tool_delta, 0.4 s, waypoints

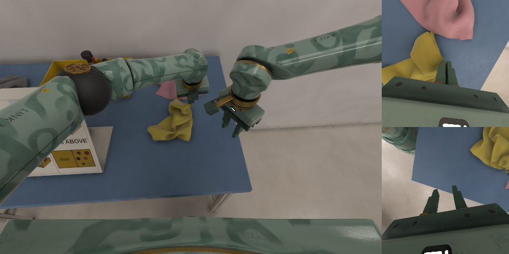R 117 432 272, -2 100 -3, -61 1 80, 33. L 0 522 465, -2 97 23, 98 -2 19, 3. Base. Head 0 57. Camera 592, 0 84 54, 100 0 0

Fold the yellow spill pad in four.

R499492499500497488500 L477522522502496503502 B500500500
